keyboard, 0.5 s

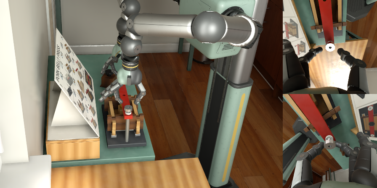R -36 887 1511, -5 100 6, -96 -7 28, 25, tips 0 -23 144, 23 77 145, 0 20 146, -23 78 145. L 2 859 1261, 0 100 0, 100 0 -3, 41, tips 0 30 145, 23 -101 131, 0 -28 147, -23 -102 129. Base. Camera 1078, 3 55 84, 100 -6 0

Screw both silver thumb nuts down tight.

R> r5 x15
